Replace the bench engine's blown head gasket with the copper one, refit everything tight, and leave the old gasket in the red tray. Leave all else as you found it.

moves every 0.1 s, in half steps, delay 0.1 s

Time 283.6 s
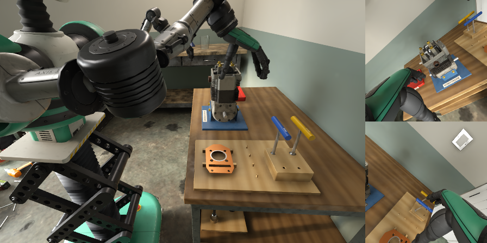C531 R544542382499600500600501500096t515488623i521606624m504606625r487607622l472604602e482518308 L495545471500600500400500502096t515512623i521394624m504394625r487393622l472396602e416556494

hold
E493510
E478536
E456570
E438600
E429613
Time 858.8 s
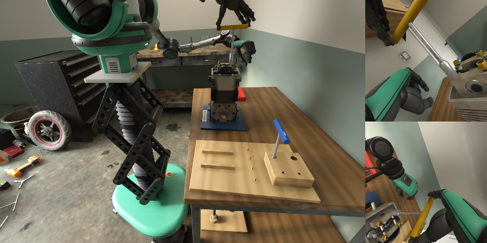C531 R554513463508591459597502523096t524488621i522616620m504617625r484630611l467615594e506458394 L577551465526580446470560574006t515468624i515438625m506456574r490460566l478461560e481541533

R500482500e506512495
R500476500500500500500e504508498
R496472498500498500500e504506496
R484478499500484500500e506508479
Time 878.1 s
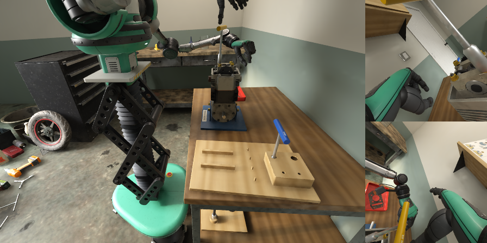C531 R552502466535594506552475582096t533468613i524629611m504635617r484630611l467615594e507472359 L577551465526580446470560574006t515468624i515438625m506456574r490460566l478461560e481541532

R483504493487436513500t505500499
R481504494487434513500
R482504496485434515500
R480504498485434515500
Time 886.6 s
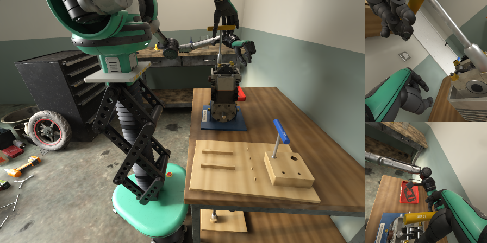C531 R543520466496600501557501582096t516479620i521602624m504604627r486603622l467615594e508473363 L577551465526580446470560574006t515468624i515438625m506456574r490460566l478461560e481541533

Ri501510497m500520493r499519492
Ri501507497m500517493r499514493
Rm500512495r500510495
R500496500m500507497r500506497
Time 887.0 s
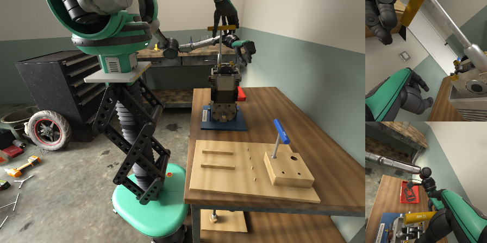C531 R543520466496600501557501582096t516479620i522615620m504627620r485624614l467615594e508473363 L577551465526580446470560574006t515468624i515438625m506456574r490460566l478461560e481541533

R498482500498504498500
R498466500496510496500
R496466504487526493500
R495478507479542492500
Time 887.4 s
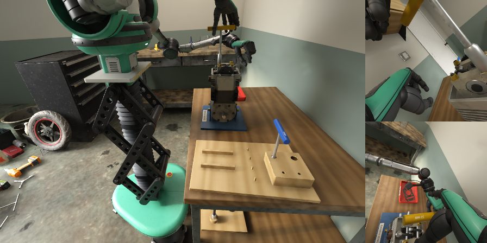C531 R543517466497600500560502580096t516479620i522617619m504634617r485630611l467615594e508471364 L577551465526580446470560574006t515468624i515438625m506456574r490460566l478461560e481541533

R493486509475552488500e490430567
R495486509473554486500e487434577
R497486508473554486500
R497486506473554486500
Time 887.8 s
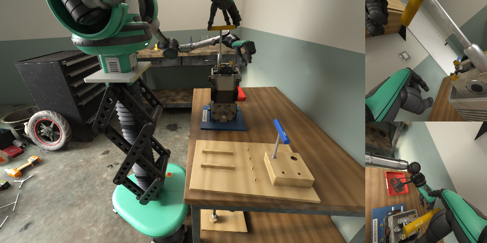C531 R542513467502598482585508552096t516479620i522617619m504634617r485630611l467615594e506456380 L577551465526580446470560574006t515468624i515438625m506456574r490460566l478461560e481541533

R497488506473554486500e494494591
R496490504473552488500e502522588
R496496504477544490500e501526576
R498502500481536492500
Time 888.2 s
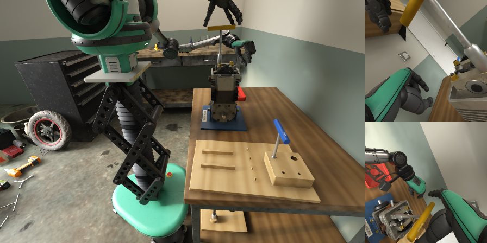C531 R541510467500593464598506517096t516479620i522617619m504634617r485630611l467615594e505457397 L577551465526580446470560574006t515468624i515438625m506456574r490460566l478461560e481541533

R497512494488522495500
R497520490
R499516490
hold
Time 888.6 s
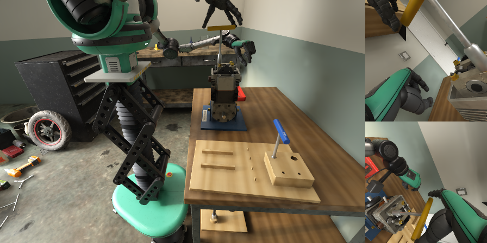C531 R541513466498590457600504503096t516479620i522617619m504634617r485630611l467615594e505459401 L577551465526580446470560574006t515468624i515438625m506456574r490460566l478461560e481541533

hold
hold
hold
hold
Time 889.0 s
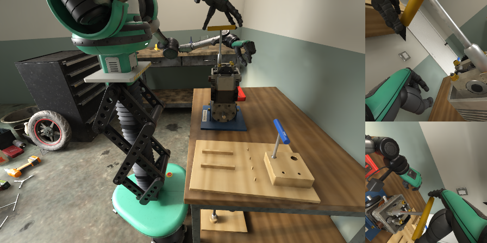C531 R541513466498590457600504503096t516479620i522617619m504634617r485630611l467615594e505459400 L577551465526580446470560574006t515468624i515438625m506456574r490460566l478461560e481541532

Rt499513505m500485507
Rt499523505m500480509
Rt499521504m500481508
Rt499516500m500482505
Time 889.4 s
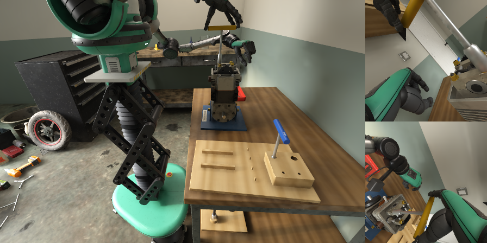C531 R541513466498590457600504504096t515489623i522617619m504623623r485630611l467615594e505459400 L577551465526580446470560574006t515468624i515438625m506456574r490460566l478461560e481541533

Rt500514499m500479506
Rt503513500
R498498500
Rt503514501m501481505
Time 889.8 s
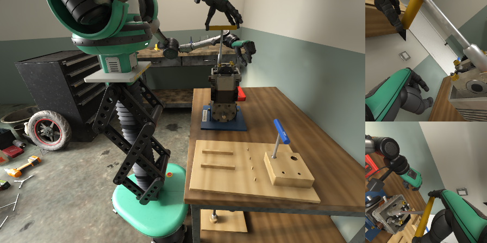C531 R541513466498590457600504504096t518492621i522617619m503622623r485630611l467615594e505459400 L577551465526580446470560574006t515468624i515438625m506456574r490460566l478461560e481541533

Rt504514501m501482505
hold
hold
hold
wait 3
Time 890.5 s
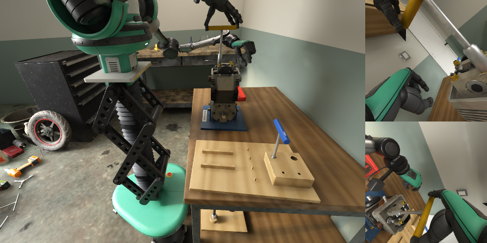C531 R541513466499590457600503505096t521492621i522617619m504621623r485630611l467615594e505459400 L577551465526580446470560574006t515468624i515438625m506456574r490460566l478461560e481541533

R492500499502490498500e504502482
R488500497503480494500e511510467
R490498497503484494500e510510473
R496494498502494498500e505506490
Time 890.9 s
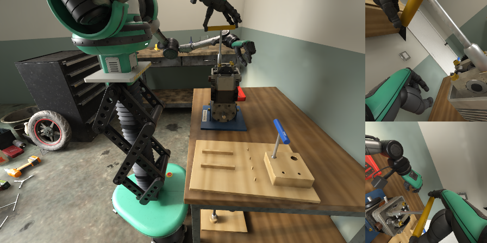C531 R540513465506591459599500514096t523492620i522617619m503620623r485630611l467615594e506460396 L577551465526580446470560574006t515468624i515438625m506456574r490460566l478461560e481541533

R500488500
R500484500
R500478500
R500472498500498500500
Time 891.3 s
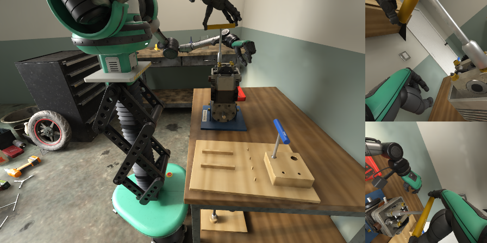C531 R540511465506591459599500514096t524491620i522617619m503620624r485630611l467615594e506459396 L577551465526580446470560574006t515468624i515438625m506456574r490460566l478461560e481541532

R509474483500490500500
R519484466500478500500
R534490449500466500500
R541490438500458500500
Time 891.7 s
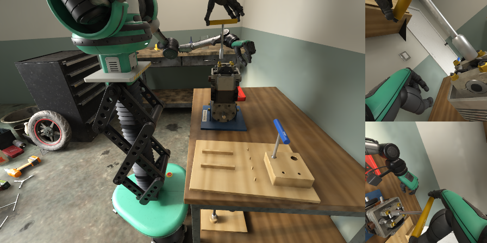C531 R544507460512591460596500528096t524491620i522617619m503619624r485630611l467615594e507458386 L577551465526580446470560574007t515468624i515437625m506456574r490460566l478461560e481541532

R540490436500458500500
R535496443500462500500
R521508464500476500500
R509518485e498508476
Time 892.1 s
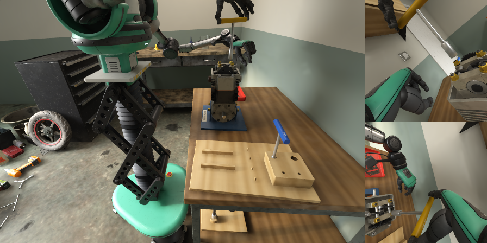C531 R551507449521591465586500551096t524490620i522617619m503619624r485630611l467615594e506461369 L577551465526580446470560574007t515468624i515437625m506456574r490460566l478461560e481541532

R500516500e497498494
R500506502500500500500e498496500
Re500500500
hold
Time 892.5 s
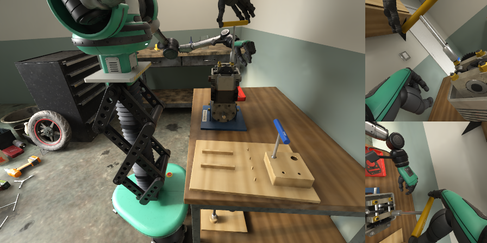C531 R551509449522591465586500552096t524490620i522617619m503619624r485630611l467615594e506461368 L577551465526580446470560574007t515468624i515437625m506456574r490460566l478461560e481541533

hold
R502498498500496498500
R504496498498492498500
R502498498498492498500
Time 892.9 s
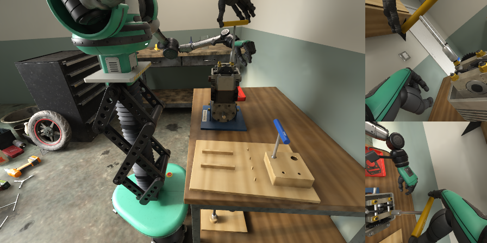C531 R552509449523591465585499553096t524490620i522617619m503619624r485630611l467615594e506461368 L577551465526580446470560574007t515468624i515437625m506456574r490460566l478461560e481541533

hold
R498502500
hold
R500502500
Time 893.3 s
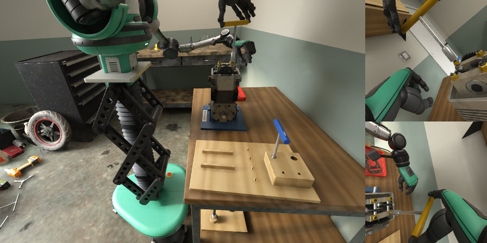C531 R552509448524591465583499555096t524490620i522617619m503619624r485630611l467615594e506461367 L577551465526580446470560574007t515468624i515437625m506456574r490460566l478461560e481541533

R500502500
hold
hold
hold
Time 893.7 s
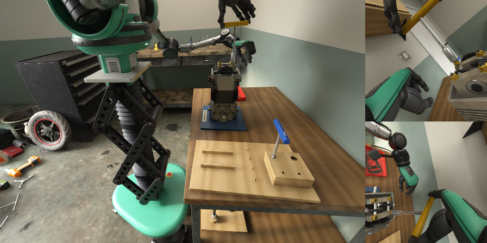C531 R552510448524591465583499555096t524490620i522617619m503619624r485630611l467615594e506462367 L577551465526580446470560574007t515468624i515437625m506456574r490460566l478461560e481541533

R500494500502500502500
R500492502
R500492502502500502500
hold
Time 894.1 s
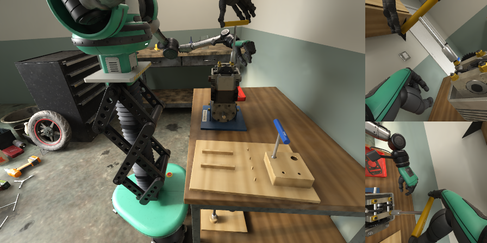C531 R552509449523591466583499555096t524490620i522617619m503619624r485630611l467615594e506462366 L577551465526580446470560574007t515468624i515437625m506456574r490460566l478461560e481541533

R498500500
R498502500
R500504500
R500502500
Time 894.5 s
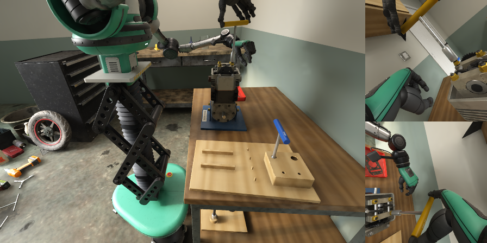C531 R552509449523591466583500555096t524490620i522617619m503619624r485630611l467615594e506462366 L577551465526580446470560574007t515468624i515437625m506456574r490460566l478461560e481541533

hold
hold
hold
hold
R498500500
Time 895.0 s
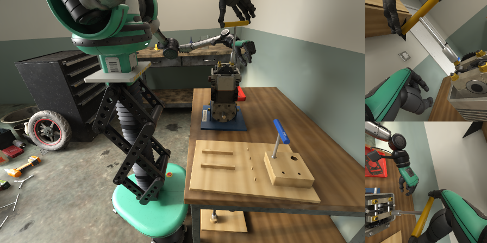C531 R552510449523591466583500555096t524490620i522617619m503619624r485630611l467615594e506462367 L577551465526580446470560574007t515468624i515437625m506456574r490460566l478461560e481541533

R498504500
hold
R500504500
hold
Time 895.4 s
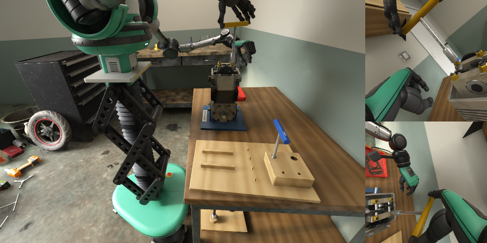C531 R552510449523591466583499555096t523490620i522617619m503619624r485630611l467615594e506462366 L577551465526580446470560574007t515468624i515437625m506456574r490460566l478461560e481541533

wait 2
R500498498
R500494498
R500492498
hold
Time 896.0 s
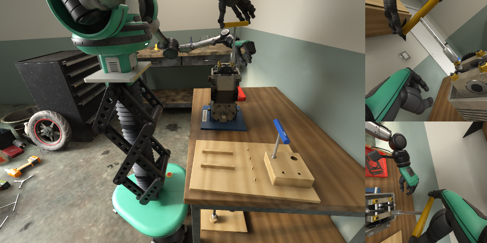C531 R552510449523591466583500555096t524491620i522617619m503619624r485630611l467615594e506462366 L577551465526580446470560574007t515468624i515437625m506456574r490460566l478461560e481541533

R500498500
hold
R500502500
R500502500
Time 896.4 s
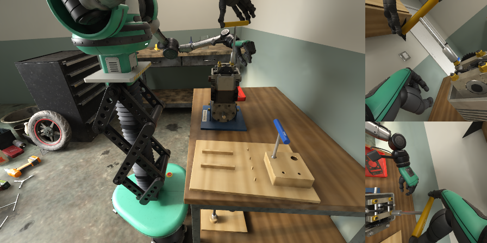C531 R552510449523591466583500555096t524491620i522617619m503619624r485630611l467615594e506462366 L577551465526580446470560574007t515468624i515437625m506456574r490460566l478461560e481541533

R500504500
R498504500
hold
hold
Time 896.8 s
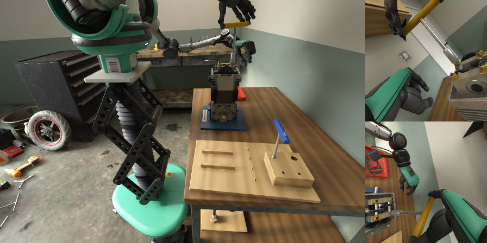C531 R552511449523591466583500555096t524491620i522617619m503619624r485630611l467615594e506463366 L577551465526580446470560574007t515468624i515437625m506456574r490460566l478461560e481541533

hold
R500502500
R500506500500504500500
R500506500500518500500
R502502502500536500500
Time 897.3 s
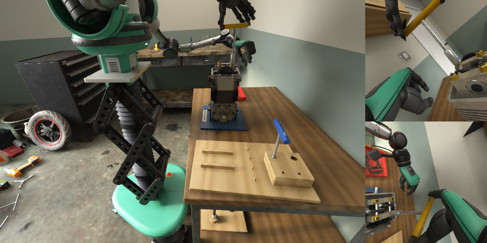C531 R552512448522591466584500554096t524491620i522617619m503619624r485630611l467615594e506463367 L577551465526580446470560574007t515468624i515437625m506456574r490460566l478461560e481541533

R504498504500544500500e505486552
R504498504500544500500
R502498502500528498500
R500498500500512498500
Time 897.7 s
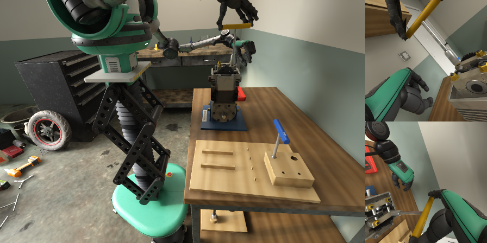C531 R552512449511591461596500526096t523490620i522617619m504619624r485630611l467615594e508461376 L577551465526580446470560574007t515468624i515437625m506456574r490460566l478461560e481541533

hold
hold
hold
hold
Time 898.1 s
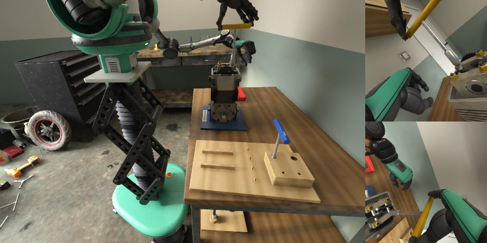C531 R552512449511591460597500526096t524490620i522617619m504619624r485630611l467615594e508461377 L577551465526580446470560574007t515468624i515437625m506456574r490460566l478461560e481541533

Rt510498498i501509494m500510496
Rt511488497m500519490
Rt505486497i501508494m500519489
R500502500t493488499i501508495m500515491
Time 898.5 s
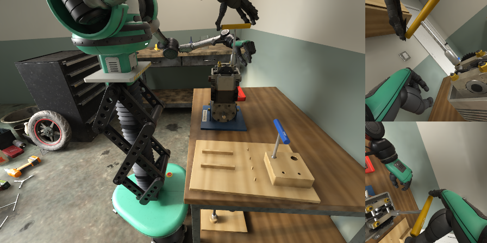C531 R553512449511591460597500526096t533483618i523622616m504632618r485630611l467615594e508461377 L577551465526580446470560574007t515468624i515437625m506456574r490460566l478461560e481541533

Rt487493499m500502499
Rt489494498m500497503
Rt493495497m500495504
Rt496496498m500497502
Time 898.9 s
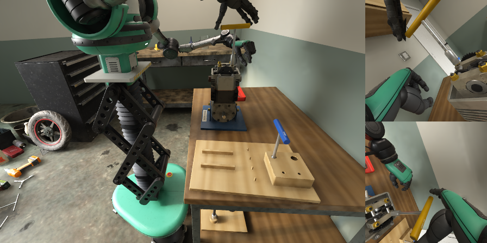C531 R553512449511591460597499526096t520472616i524628612m504637615r485630611l467615594e508461377 L577551465526580446470560574007t515468624i515437625m506456574r490460566l478461560e481541533

hold
hold
hold
R495494510508482497500
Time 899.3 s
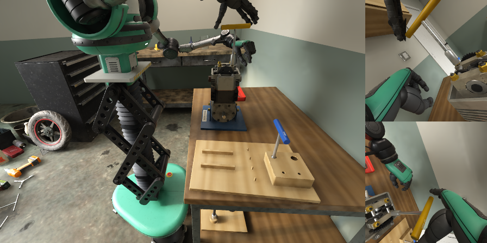C531 R553512449511591460597499526096t517470615i524628612m504635617r485630611l467615594e508461377 L577551465526580446470560574007t515468624i515437625m506456574r490460566l478461560e481541533

R492490519515464493500
R495492514521450488500
R506498503523446488500
R522496502525442488500e484532411
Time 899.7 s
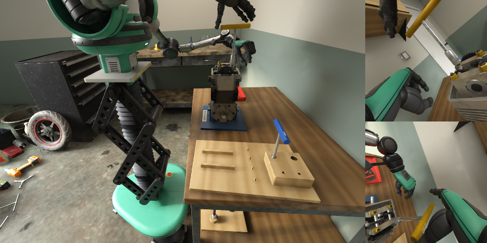C531 R553511452527594478584488552096t517470615i524628612m504635616r485630611l467615594e507465365 L577551465526580446470560574007t515468624i515437625m506456574r490460566l478461560e481541533

R531490511525444488500e485536427
R515488535521454490500
R493490559515466493500
R493496581510480497500
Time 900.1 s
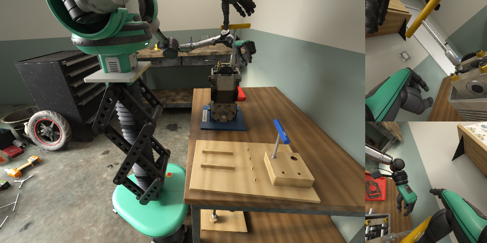C531 R556509459536593502563474574096t517470615i524628612m504635616r485630611l467615594e505470356 L577551464526580446470560575007t515468624i515437625m506456574r490460566l478461560e481540532

R512498587t500499499
R545500576t500498499e523502578
R573500552t499498498e516502567
R589500512t496498498e510506539
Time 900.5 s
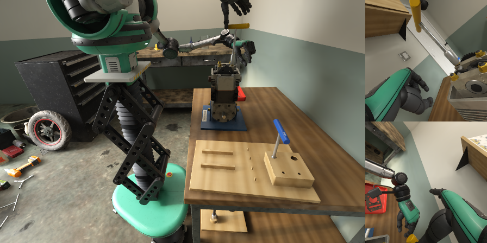C531 R563509474536593504560473575096t517470615i524628612m504635616r485630611l467615594e510471370 L577551465526580446470560574007t515468624i515437625m506456574r490460566l478461560e481541533

R588500476500500498500t494498498
R569498440t490501499
R543500422t489504500
R519500440t491505501
